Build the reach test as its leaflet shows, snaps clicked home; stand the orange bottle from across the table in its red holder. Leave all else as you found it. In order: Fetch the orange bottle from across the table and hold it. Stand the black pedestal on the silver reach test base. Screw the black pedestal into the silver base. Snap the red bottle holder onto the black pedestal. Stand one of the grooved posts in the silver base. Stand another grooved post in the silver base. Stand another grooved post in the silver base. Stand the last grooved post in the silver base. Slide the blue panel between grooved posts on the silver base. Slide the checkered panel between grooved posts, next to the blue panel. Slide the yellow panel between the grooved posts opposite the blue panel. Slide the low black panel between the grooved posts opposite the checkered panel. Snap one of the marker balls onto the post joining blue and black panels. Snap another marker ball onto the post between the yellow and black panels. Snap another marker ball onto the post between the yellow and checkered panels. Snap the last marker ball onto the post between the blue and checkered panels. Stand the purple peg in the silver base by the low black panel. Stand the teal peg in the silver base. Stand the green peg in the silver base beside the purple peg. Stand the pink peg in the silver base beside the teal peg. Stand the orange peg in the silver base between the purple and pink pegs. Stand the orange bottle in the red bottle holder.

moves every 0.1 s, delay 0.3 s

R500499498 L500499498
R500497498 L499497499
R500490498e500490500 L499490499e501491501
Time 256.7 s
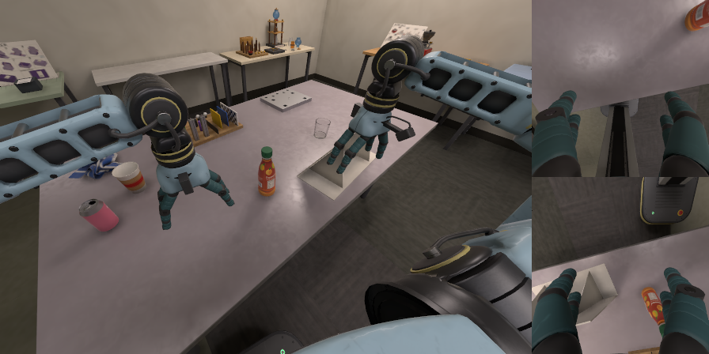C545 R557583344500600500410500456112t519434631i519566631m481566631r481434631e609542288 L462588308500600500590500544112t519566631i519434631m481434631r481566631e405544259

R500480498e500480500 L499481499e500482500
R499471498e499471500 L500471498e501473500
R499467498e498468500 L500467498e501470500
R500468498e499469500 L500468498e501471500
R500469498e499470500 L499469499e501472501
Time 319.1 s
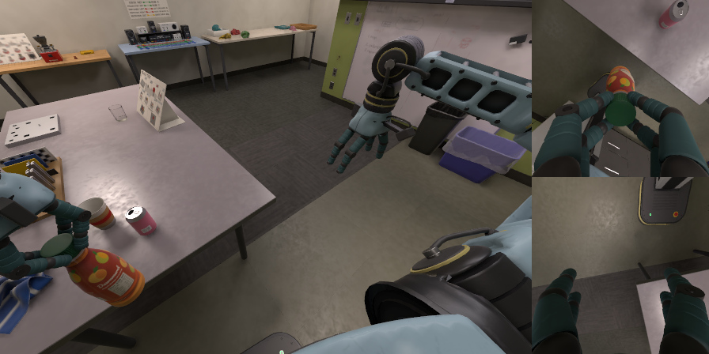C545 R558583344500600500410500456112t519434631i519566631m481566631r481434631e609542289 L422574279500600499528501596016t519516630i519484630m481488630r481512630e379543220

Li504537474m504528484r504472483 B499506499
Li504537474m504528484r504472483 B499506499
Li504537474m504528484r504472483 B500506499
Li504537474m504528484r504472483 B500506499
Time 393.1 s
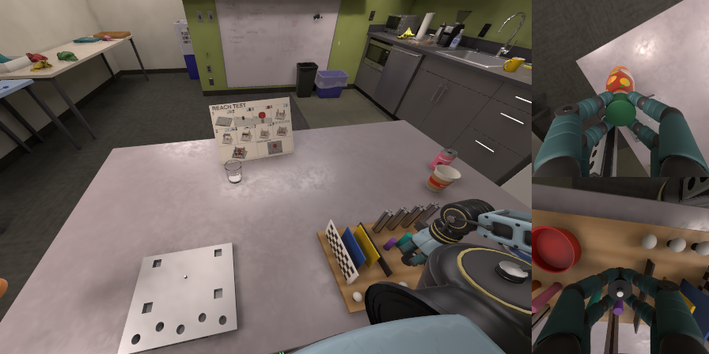C545 R610647308500600500405500469003t519490629i519510629m481511630r481489630e618549246 L346575274500600500528500596016t519516630i519484630m481487630r481512630e377545209

R433477517500480500500 Li505537475m505527484r505471482
R430486516500479501500 Li505537475m505527484r505471482
R428492514500479501500t499509496i500486493m500484493r500517493 Li505537475m505527484r505471482
R427497512500478501500 Li505537475m505527484r505471482
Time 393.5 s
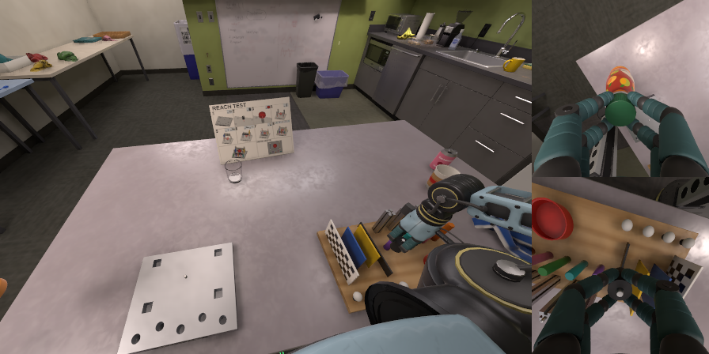C545 R595634312500600500411501454002t519491629i519509629m481510630r481489630e618546246 L346574274500600500528500596016t519516630i519484630m481487630r481512630e377545209

R426500511500478501500 Li505537475m505527484r505471483
R426501509500478501500 Li505537475m505527484r505471482
R426502508500478501500i500486494m500485493r500515493 Li505537475m505527484r505471482
R426502505500478501500 Li505537475m505527484r505471482
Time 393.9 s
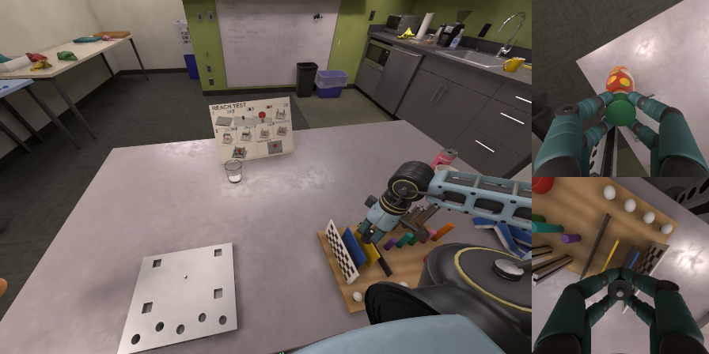C545 R572631317501600500424500435002t519491629i519509629m481510630r481489630e619549259 L346574274500600500528500596016t519516630i519484630m481487630r481512630e377545209

R425502503500478501500 Li505537475m505527484r505471482
R425501501500479501500 Li505537475m505527484r505471482
R425501500501479501500i500485493m500484492r500517492e454526566 Li505537475m505527484r505471482
R425501497501479501500 Li505537475m505527484r505471483
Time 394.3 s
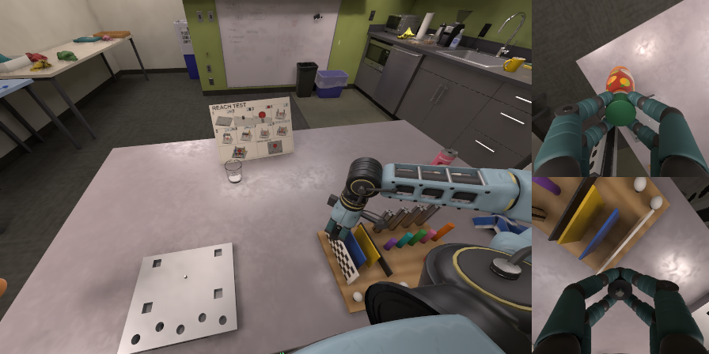C545 R549632319501600500441500419002t519491629i519509629m481510630r481489630e615556281 L346574274500600500528500596016t519516630i519484630m481487630r481512630e377545209

R426502495501478501500 Li505537475m505527484r505471482
R426501493501478501500 Li505537475m505527484r505471482
R426501492500478501500 Li505537475m505527484r505471482
R426501490500478501500e429514538 Li505537475m505527484r505471482
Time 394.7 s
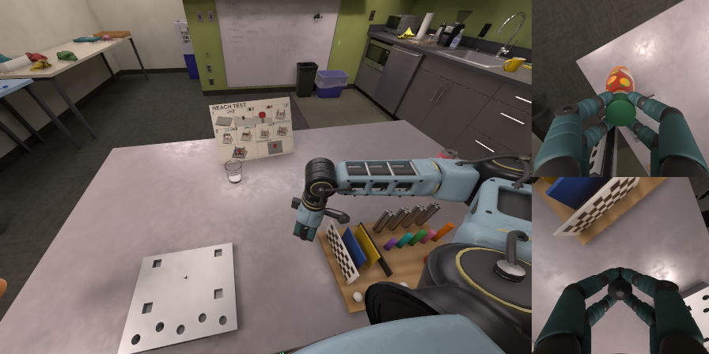C545 R523633319501600500464500407002t519491629i519509629m481510630r481489630e598566306 L346575274500600500528500596016t519516630i519484630m481487630r481512630e377545208

R426502488500478501500 Li505537475m505527484r505471482
R427502486500478501500 Li505537475m505527484r505471482
R427501484501478501500 Li505537475m505527484r505471482
R428501482500478501500 Li505537475m505527484r505471482
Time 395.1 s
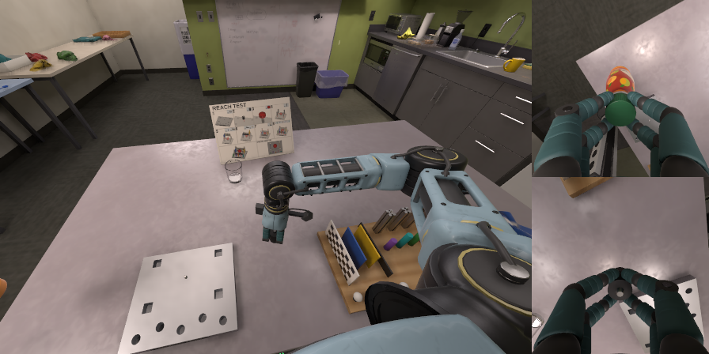C545 R503634317501600500484500401002t519491629i519509629m481510630r481489630e582571316 L346575274500600500528500596016t519516630i519484630m481487630r481512630e378545208

R429502480501479501500 Li505537475m505527484r505471482
R430503479500479502500 Li505537475m505527484r505471482
R430504477500479502500 Li505537475m505527484r505471482
R431507476500478502500 Li505537475m505527484r505471482
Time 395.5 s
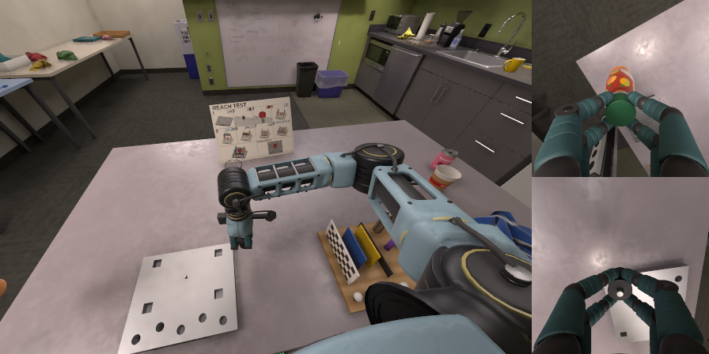C545 R478634312501600500510499400002t519491629i519509629m481510630r481489630e553574323 L346575274500600500528500596016t519516630i519484630m481487630r481512630e378545208

R432511475501478502500 Li505537475m505527484r505471482
R435518475501479501500 Li505537475m505527484r505471482
R440525475501481501500 Li505537475m505527484r505471483
R452532479500485501500 Li505537475m505527484r505471482
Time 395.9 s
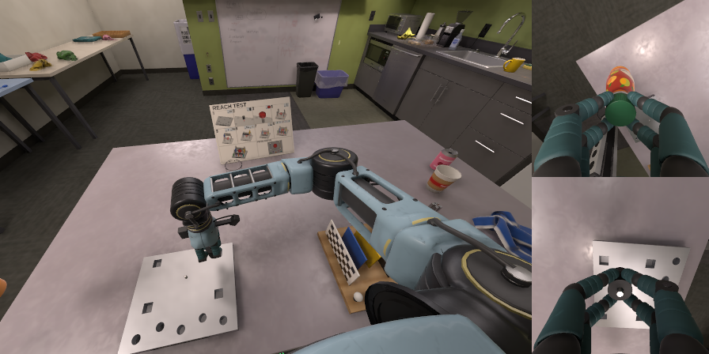C545 R456636305501600499532499405002t519491629i519509629m481510630r481489630e531576319 L347575274500600500528500596016t519516630i519484630m481487630r481512630e378545208

R467536485500489502500 Li505537475m505527484r505471482
R482534491 Li505537475m505527484r505471482
R492528497 Li505537475m505527484r505471482
R499520499 Li505537475m505527484r505471482
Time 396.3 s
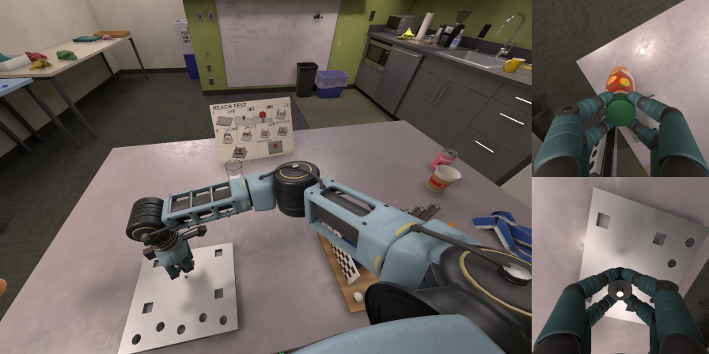C545 R440644298502600499547499412002t519491629i519509629m481510630r481489630e517578312 L347575274500600500528500596016t519516630i519484630m481487630r481512630e378545208

R501513500 Li505537475m505527484r505471482
Ri500486494m500485493r500516493 Li505537475m505527484r505471483
Rt499506498i500491496m500489495r500511495 Li505537475m505527484r505471482
Li505537475m505527484r505471482
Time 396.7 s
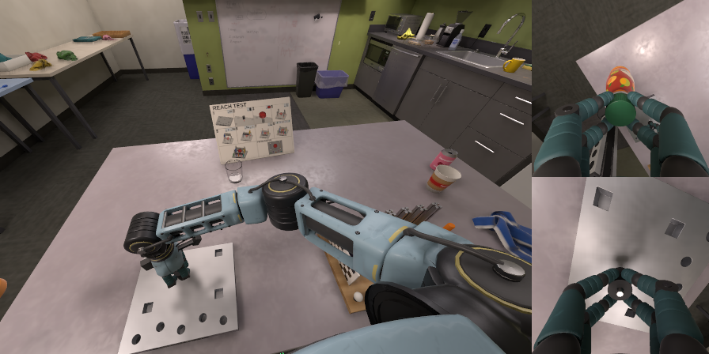C545 R437652297500600499551499414002t519491629i519509629m481510630r481489630e512582307 L347574274500600500528500596016t519516630i519484630m481487630r481512630e378545208

R502500500 Li505537475m505527484r505471482
Li505537475m505527484r505471482
Li505537475m505527484r505471482
Li505537475m505527484r505471482
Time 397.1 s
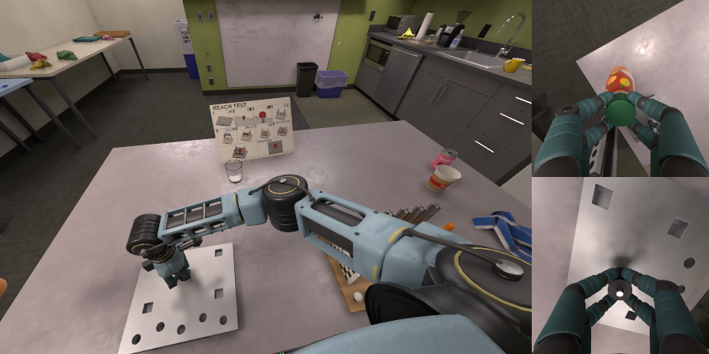C545 R437654297500600500551500414003t519490630i519509630m481510630r481489630e512583307 L347575274500600500528500596016t519516630i519484630m481487630r481512630e378545208

Li505537475m505527484r505471482
Li505537475m505527484r505471482
R503498500 Li505537475m505527484r505471482
Li505537475m505527484r505471482
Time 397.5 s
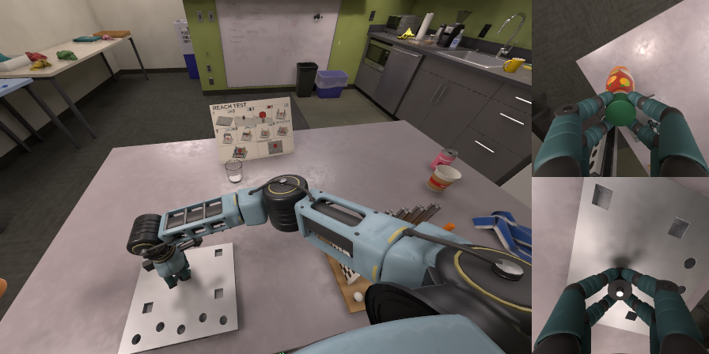C545 R437654297500600500551500414003t519490630i519509630m481510630r481489630e512583307 L347575274500600500528500596016t519516630i519484630m481487630r481512630e378545208

Li505537475m505527484r505471482
Li505537475m505527484r505471482
Li505537475m505527484r505471482
Li505537475m505527484r505471483
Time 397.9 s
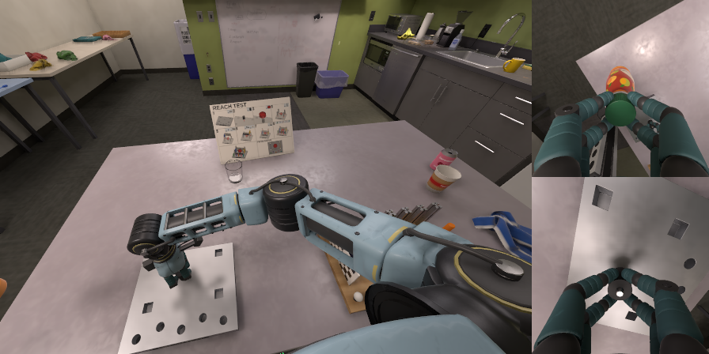C545 R437654297500600500551500414003t519490630i519509630m481510630r481489630e512583307 L347575274500600500528500596016t519516630i519484630m481487630r481512630e378545208

Li505537475m505527484r505471483
Li505537475m505527484r505471482
R502498499 Li505537475m505527484r505471482
Li505537475m505527484r505471482
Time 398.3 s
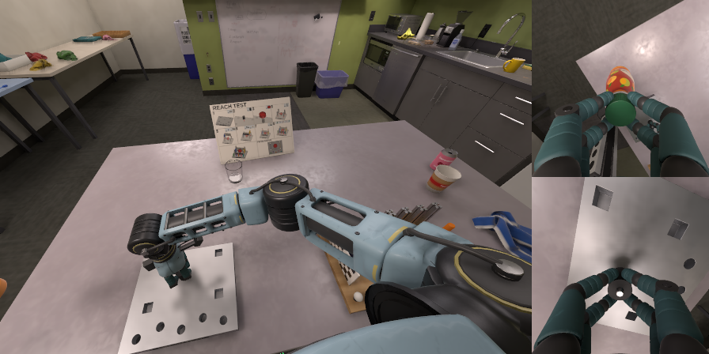C545 R437654297500600500551500414003t519490630i519509630m481510630r481489630e512583307 L347575274500600500528500596016t519516630i519484630m481487630r481512630e378545208

R502499499 Li505537475m505527484r505471482
R502502499 Li505537475m505527484r505471482
R502504499 Li505537475m505527484r505471482
R502505499 Li505537475m505527484r505471482
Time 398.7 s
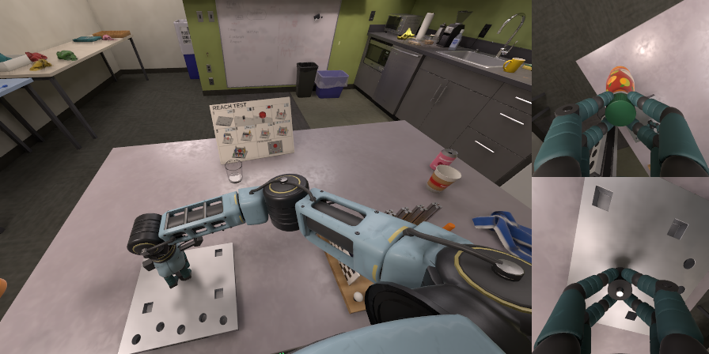C545 R437653297500600500551500414003t519490630i519509630m481510630r481489630e512582307 L347575274500600500528500596016t519516630i519484630m481487630r481512630e378545208

R502505500 Li505537475m505527484r505471482
R502505500 Li505537475m505527484r505471482
R502505499 Li505537475m505527484r505471482
R502505499 Li505537475m505527484r505471482
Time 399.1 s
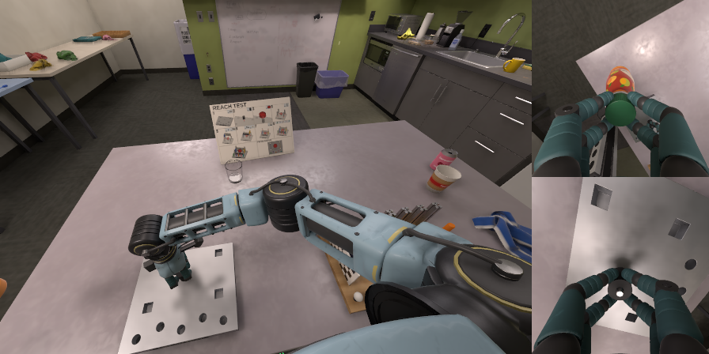C545 R437655297500600500551500414003t519490630i519509630m481510630r481489630e512583307 L347575274500600500528500596016t519516630i519484630m481487630r481512630e378545208

R502505499 Li505537475m505527484r505471482
R502505500 Li505537475m505527484r505471482
Li505537475m505527484r505471482
R502499499t500508497i500488495m500487495r500513495 Li505537475m505527484r505471482
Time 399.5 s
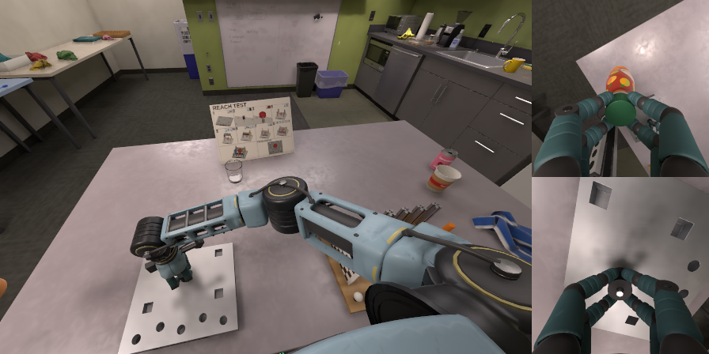C545 R437657297500600500551500414003t519490630i519509630m481510630r481489630e512584306 L347575274500600500528500596016t519516630i519484630m481487630r481512630e378545208

Li505537475m505527484r505471483
Rm500487494r500513494 Li505537475m505527484r505471482
Rt499508497r500514494 Li505536475m505527484r505471482
Li505536475m505527484r505471482
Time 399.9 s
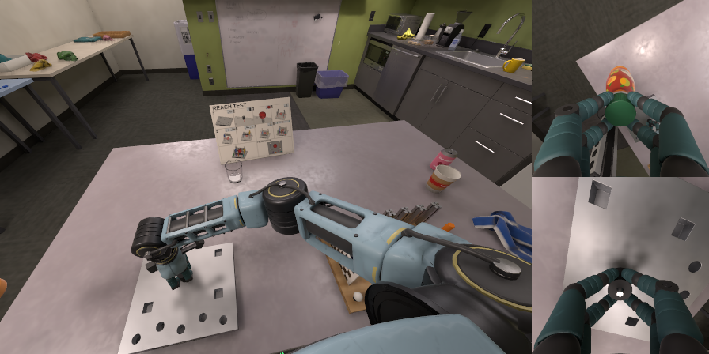C545 R437657297500600500551500414003t519491630i519509630m481510630r481489630e512584306 L347575274500600500528500596016t519516630i519484630m481487630r481512630e378545209

Li505537475m505527484r505471482
Rt499506497i500490495m500489495r500512495 Li505537475m505528484r505471482
R501499500500508500500i500490496 Li505537475m505527484r505471482
R501500500500529500500t499506498 Li505536475m505527484r505471482
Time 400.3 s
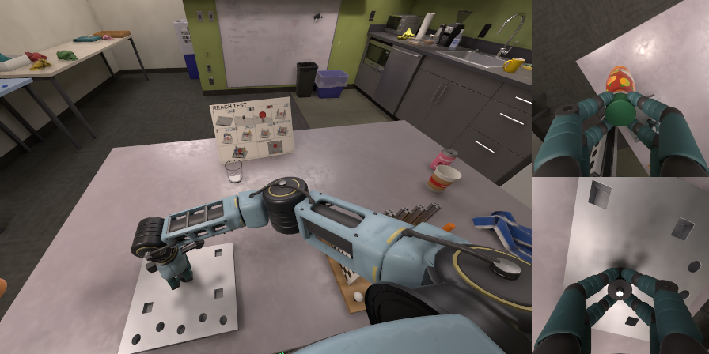C545 R437657297500600500551500414002t519491630i519509630m481510630r481489630e512584306 L347575274500600500528500596016t519516630i519484630m481487630r481512630e378545208

R501500500500550500500 Li505536475m505527484r505471482
R501501500501565500500t499507497i500488495m500487495r500513495 Li505537475m505528484r505471482
R502501500500572500500t499508497i500487494m500486494r500515494 Li505537475m505528484r505471482
R502501500500575500500t499509496i500486493m500485493r500515493 Li505536475m505527484r505471482
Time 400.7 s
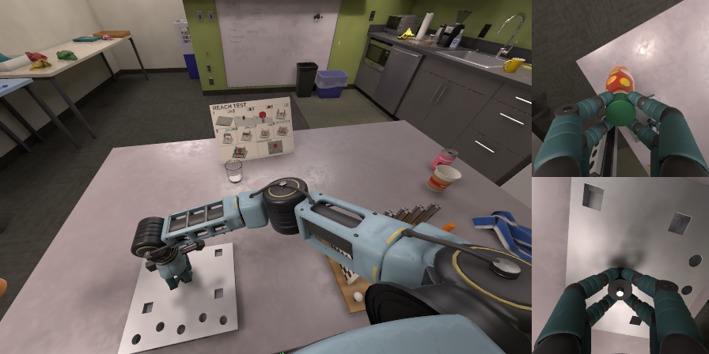C545 R437657297500600499538500407002t519491630i519509630m481510630r481489630e512584306 L347574274500600500528500596016t519516630i519484630m481487630r481512630e378545208

R502500500500576500500r500515493 Li505536475m505527484r505471482
R502500500500576500500t499508497i500487494m500486494r500514494 Li505537475m505527484r505471482
R502500499500568500500 Li505537475m505528484r505471482
R502500500500548500500t499507497i500488495m500487495r500513495 Li505537475m505528484r505471482
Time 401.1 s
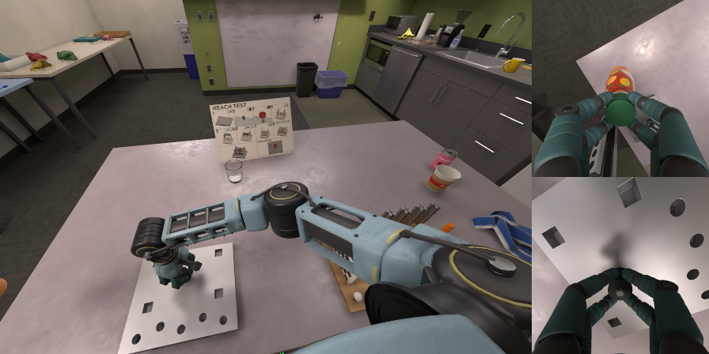C545 R437657297500600500464500407002t519491630i519509630m481510630r481490630e512586305 L347575274500600500528500596016t519516630i519484630m481487630r481512630e378545209

Ri500489495m500488495r500512495 Li505536475m505527484r505471482
Rt499506498i500490496m500489496r500511496 Li505536475m505527484r505471482
Rt499505498i500491496m500490496r500510496 Li505537475m505527484r505471482
Rr500509496 Li505537475m505528484r505471482
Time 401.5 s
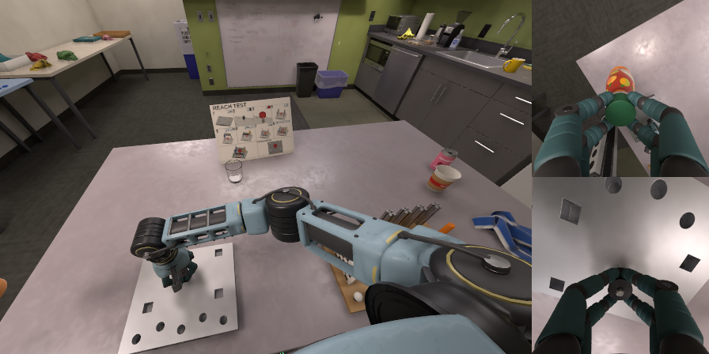C545 R437657297500600500414500448002t519491630i519509630m481511630r481490630e513589304 L347575274500600500528500596016t519516630i519484630m481487630r481512630e378545209

Rt499504498i500493497m500491497r500508497 Li505536475m505528484r505471482
R502501500t499503498i500494497m500492497r500507497 Li505536475m505527484r505471482
R502501499500498500500t499498500i500499499m500498499r500502499 Li505536475m505527484r505471482
Rt499492501i500506500m500505500r500494500 Li505537475m505527484r505471482
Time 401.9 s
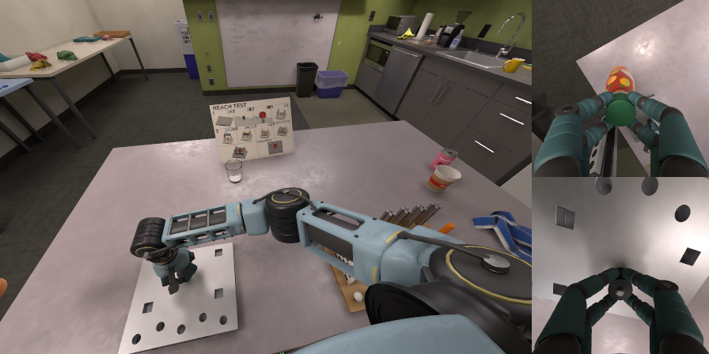C545 R437657297500600500411500454002t519491630i519510630m481511630r481489630e513589304 L347575274500600500528500596016t519516630i519484630m481487630r481512630e378545209

R502501500500497500500t499490501i500510501m500509500r500491500 Li505537475m505528484r505471482
R502500500500489500500t499490501i500510502m500509501r500491501 Li505536475m505528484r505471482
R502499499500468500500t500495500i500509501m500507500r500493501 Li505536475m505527484r505471482
R501498499500448500500i500503500m500502500r500498500 Li505536475m505527484r505471482
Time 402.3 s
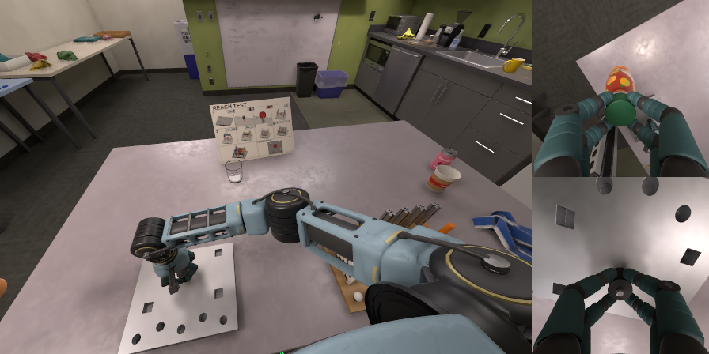C545 R437657297500600500412500453010t519486631i519512630m481513630r481487630e513589304 L347575274500600500528500596016t519516630i519484630m481487630r481512630e378545209

R502499499500433500500 Li505536475m505528484r505471482
R501499499500427500500t500501500i500499500 Li505536475m505528484r505471482
R501499500500425501500 Li505536475m505527484r505471482
R502499499500424500500 Li505536475m505527484r505471482
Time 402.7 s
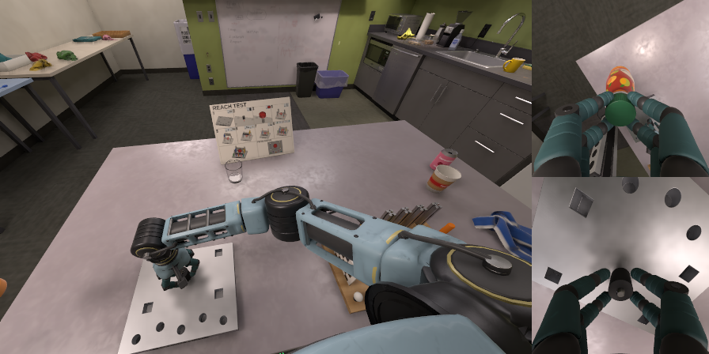C545 R437657297500600500433500426026t518479631i519521631m481521631r481480631e513588304 L347575274500600500528500596016t519516630i519484630m481487630r481512630e378545208

R502499500500424500500 Li505536475m505528484r505471482
R502499499500424500500 Li505536475m505528484r505471482
R502499500500424500500 Li505536475m505528484r505471482
R502499500500423500500 Li505536475m505527484r505471482
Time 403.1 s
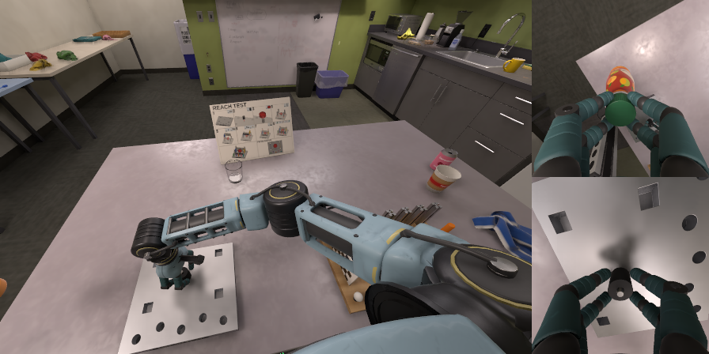C545 R437657297500600500505500400024t518480631i519521631m481520631r481480631e512586305 L347575274500600500528500596016t519516630i519484630m481487630r481512630e378545208

R502499499500423500500 Li505536475m505527484r505471482
R502499499500423500500 Li505536475m505528484r505471482
R501499499500424501500 Li505536475m505528484r505471482
R502499499500424501500 Li505536475m505528484r505471482
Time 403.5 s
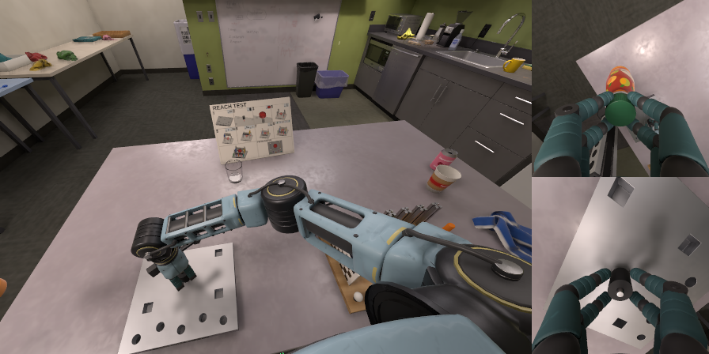C545 R437657297500600500576500435024t518480631i519520631m481520631r481480631e511583306 L347575274500600500528500596016t519516630i519484630m481487630r481512630e378545208

R501499500500424501500 Li505536475m505527484r505471482
R502499500500423500500 Li505536475m505527484r505471482
R502499500501423500500 Li505536475m505528484r505471482
R502499499500423500500 Li505536475m505528484r505471482
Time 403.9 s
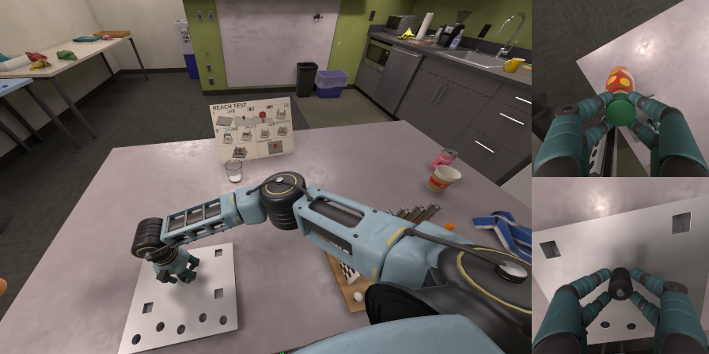C545 R437657297500600500599500511024t518480631i519520631m481520631r481480631e511581307 L347575274500600500528500596016t519516630i519484630m481487630r481512630e378545208

R502499499500424500500 Li505536475m505528484r505471482
R502499499500424500500 Li505536475m505528484r505471482
R501499499500424500500 Li505536475m505528484r505471482
R501499499500423501500 Li505536475m505528484r505471482
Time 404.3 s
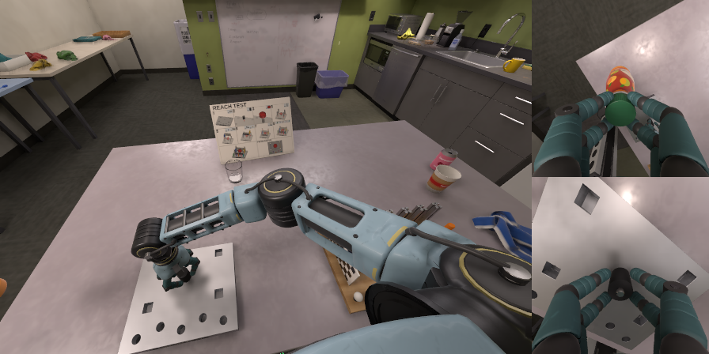C545 R437657297500600500552500585024t518480631i519520631m481520631r481480631e510579307 L347575274500600500528500596016t519516630i519484630m481487630r481512630e378545208

R501499500500423500500 Li505536475m505528484r505471482
R502499500500423500500 Li505536475m505528484r505471482
R502499500500424500500 Li505536475m505528484r505471482
R502499499500424500500 Li505536475m505528484r505471482
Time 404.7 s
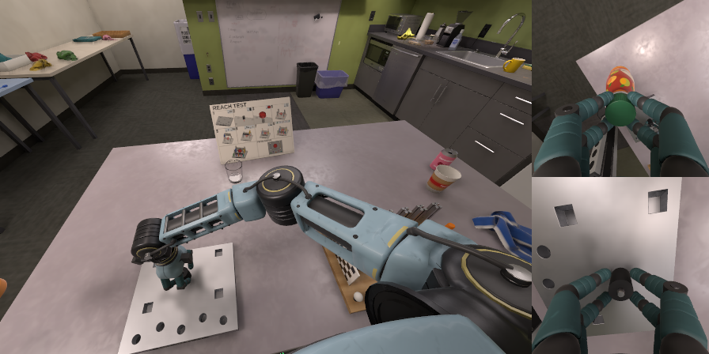C545 R437657297500600500484500599024t518480631i519520631m481520631r481480631e510578307 L347575274500600500528500596016t519516630i519484630m481487630r481512630e378545208

R502499499500424500500 Li505536475m506528484r505471482
R502499499500432500500 Li505536475m506528484r505471482
R502499500500453500500 Li505536475m506528484r505471482
R501499500500474500500 Li505536475m506528484r505471482
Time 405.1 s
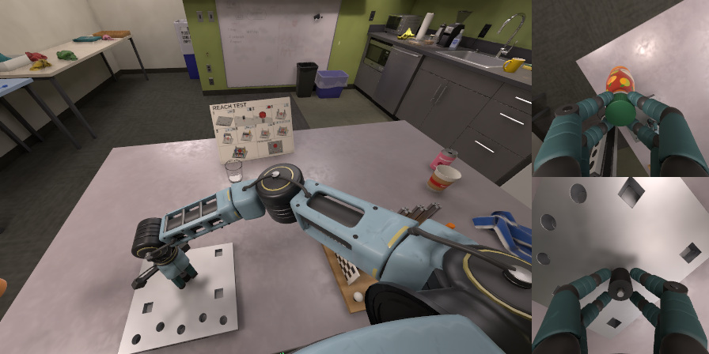C545 R437657297500600500417500556024t518480631i519520631m481520631r481480631e509576307 L347575274500600500528500596016t519516630i519484630m481487630r481512630e378545208

Li505536475m506528484r505471482
Li505536475m506528484r505471482
Li505536475m506528484r505471482
Li505536475m506528484r505471482
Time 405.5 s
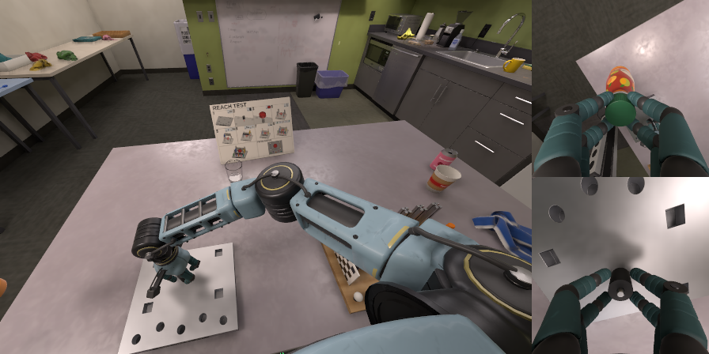C545 R437657297500600500400500509024t518480631i519520631m481520631r481480631e509576307 L347575274500600500528500596016t519516630i519484630m481487630r481512630e378545208

Rt500504500i500495500m500496500r500508500 Li505536475m506528484r505471482
R502499499500502500500r500509500 Li505536475m506528484r505471482
R502499499500511500500t500504500i500495500m500496500r500504500 Li505536475m506528484r505471482
R502499499500532500500t500504500i500495500m500496500r500504500 Li505536475m506528484r505471483
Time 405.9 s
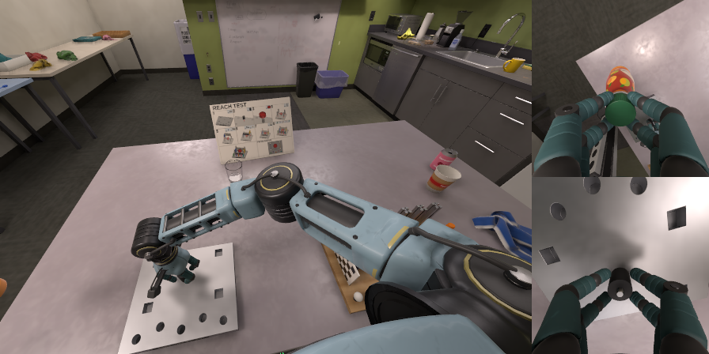C545 R437657297500600500400500508022t518481631i519520631m481520631r481481631e509576307 L347575274500600500528500596016t519516630i519484630m481487630r481512630e378545208

R502499499500552501500t500504500i500495500m500496500r500499500 Li505536475m506528484r505471483
R502499499500566501500t500504500m500496500 Li505536475m506528484r505471482
R502499499500573501500t500502499i500496498m500496499r500505498 Li505536475m506528484r505471482
R502500500500575500500t500506497i500490495m500489495r500514495 Li505536475m506528484r505471482
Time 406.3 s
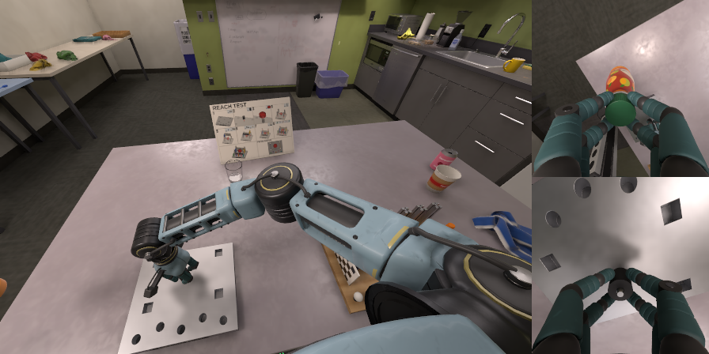C545 R437657297500600500405500532011t518486631i519513631m481515631r481487631e509576307 L347575274500600500528500596016t519516630i519484630m481487630r481512630e378545208

R502500500500576500500t500511495i500483492m500482492r500520491 Li505536475m506528484r505471482
R502499500500576500500t500510495i500483492m500483492 Li505536475m506528484r505471482
R502499500500576500500t500510496i500483492m500484492r500518492 Li505536475m506528484r505471482
R502499499500576501500 Li505536475m506528484r505471482
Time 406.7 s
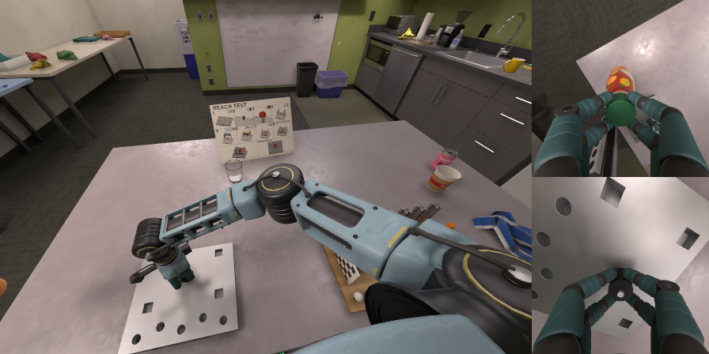C545 R437658297500600500455500589004t519490630i519510630m481512630r481489630e510577307 L347575274500600500528500596016t519516630i519484630m481487630r481512630e378545208

R502499499500576501500 Li505536475m506528484r505471482
R502499499500577501500 Li505536475m506528484r505471482
R502499499500577500500m500484492 Li505536475m506528484r505471482
R502499499500577500500e501509497 Li505536475m506528484r505471482
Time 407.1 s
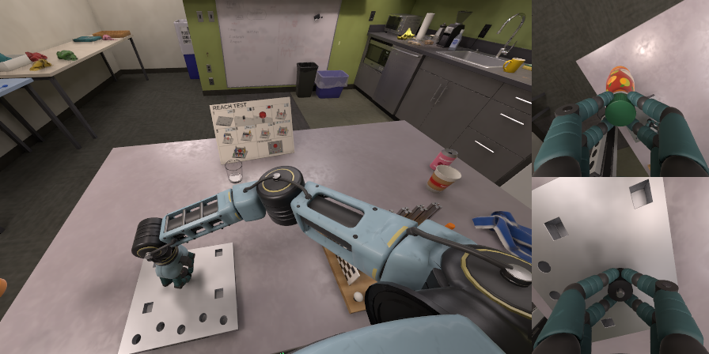C545 R437658297500600500524500597002t519491629i519509630m481511630r481490630e510578307 L347575274500600500528500596016t519516630i519484630m481487630r481512630e378545208

R502499499500576500500 Li505536475m506528484r505471482
R502499499500576500500 Li505536475m506528484r505471482
R502499499500576500500 Li505536475m506528484r505471482
R502499499500576500500 Li505536475m506528484r505471482
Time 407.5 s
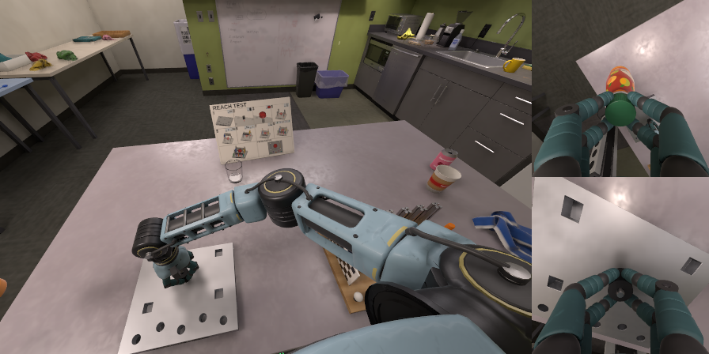C545 R437658297500600500591500540002t519491629i519509630m481511630r481490630e511580307 L347575274500600500528500596016t519516630i519484630m481487630r481512630e378545208

R502499499500576500500 Li505536475m506528484r505471482
R502499499500576500500 Li505536475m506528484r505471482
R502499499500576500500 Li505536475m506528484r505471482
R502499499500577500500 Li505536475m506528484r505471482
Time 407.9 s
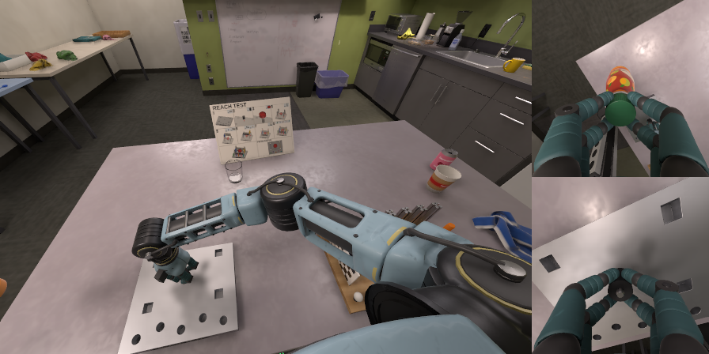C545 R437658297500600500592500462002t519491629i519509630m481511630r481490630e511582306 L347575274500600500528500596016t519516630i519484630m481487630r481512630e378545208

R502499499500577500500 Li505536475m506528484r505471482
R502499499500576500500 Li505536475m506528484r505471482
R502499499500576500500 Li505536475m506528484r505471482
R502499499500576500500 Li505536475m506528484r505471482
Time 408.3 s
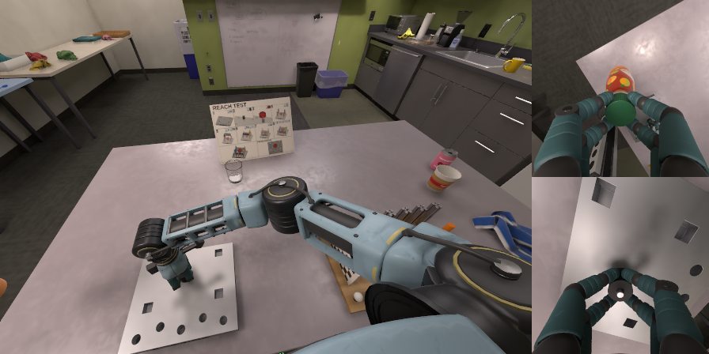C545 R437658297500600500536500407002t519491629i519509630m481511630r481490630e512584306 L347575274500600500528500596016t519516630i519484630m481487630r481512630e378545208

R502499499500576500500 Li505536475m506528484r505471482
R502499499500576500500 Li505536475m506528484r505471482
R502499499500568500500 Li505536475m506528484r505471482
R502499500500548501500 Li505536475m506528484r505471482
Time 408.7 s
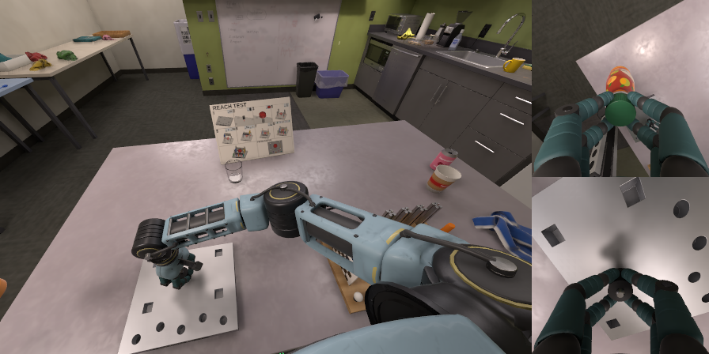C545 R437658297500600500467500406002t519491629i519509630m481511630r481490630e512586305 L347575274500600500528500596016t519516630i519484630m481487630r481512630e378545208

Li505536475m506528484r505471482
Li505536475m506528484r505471482
Rt499507497i500485493m500486494r500516493 Li505536475m506528484r505471482
Rt499505498i500489495m500489496r500512495 Li505536475m506528484r505471482
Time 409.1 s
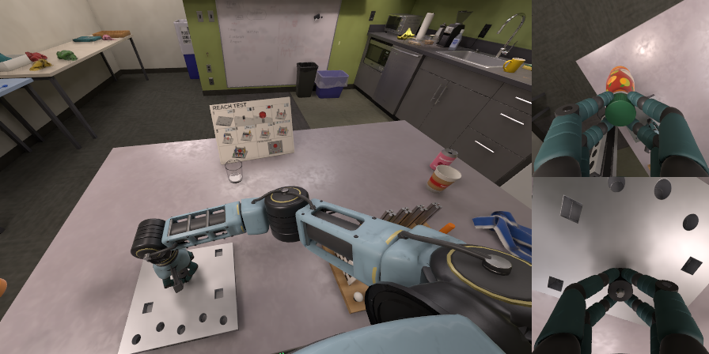C545 R437658297500600500416500446002t519491629i519509630m481511630r481490630e513588304 L347575274500600500528500596016t519516630i519484630m481487630r481512630e378545208

Li505536475m506528484r505471482
Rt499504498i500490496m500490496r500511495 Li505536475m506528484r505471482
R501499499500499500500t499499500i500496498m500496498r500504498 Li505536475m506528484r505471482
R501499499500498500500t499492501i500506500m500504500r500495500 Li505536475m506528484r505471482
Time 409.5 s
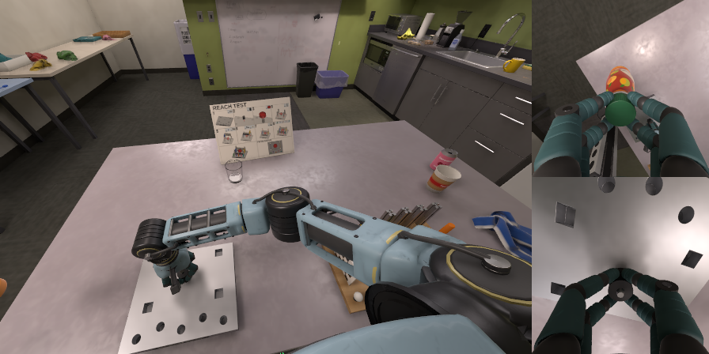C545 R437658297500600500413500451002t519491629i519510630m481511630r481490630e513589304 L347575274500600500528500596016t519516630i519484630m481487630r481512630e378545209

R502499499500497500500t500490502i500510501m500508501r500491501 Li505536475m506528484r505471482
R502499500500489500500t500490502i500511501m500509501r500491501 Li505536475m506528484r505471482
R502499499500469500500t500494501i500509501m500508501r500491501 Li505536475m506528484r505471482
R501499499500449500500t500498500i500503500m500503500r500497500 Li505536475m506528484r505471482
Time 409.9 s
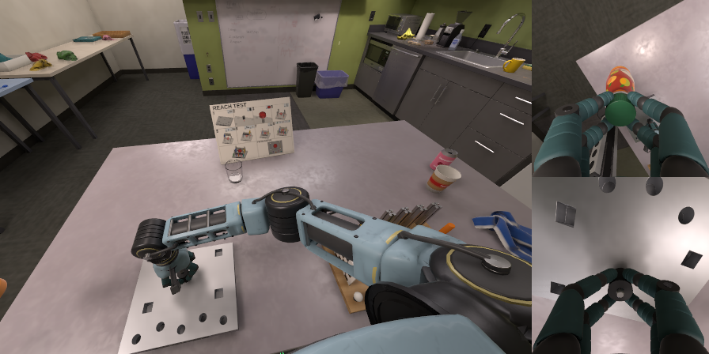C545 R437658297500600500413500450009t519486630i519512630m481513630r481487630e513589304 L347575274500600500528500596016t519516630i519484630m481487630r481512630e378545209

R501499499500434500500 Li505536475m506528484r505471482
R501499500500428500500t500501500i500499500 Li505536475m506528484r505471482
R502499500500425500500 Li505536475m506528484r505471482
R502499500500424500500 Li505536475m506528484r505471482
